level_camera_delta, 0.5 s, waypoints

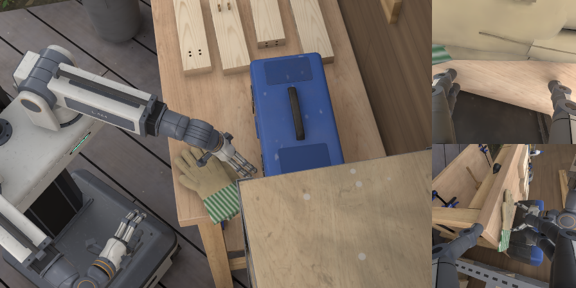R -330 1529 597, 44 34 83, 16 -94 30, 60, tips 0 -39 145, 12 38 146, -12 38 146. L -72 1598 836, 35 91 23, -55 0 84, 126, tips 0 75 145, 12 -76 146, -12 -74 147. Camera 2496, -7 88 48, 100 8 0

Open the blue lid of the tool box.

R500500500500500500501t500500500i500500500m500500500 L484500470494524513500i500502501
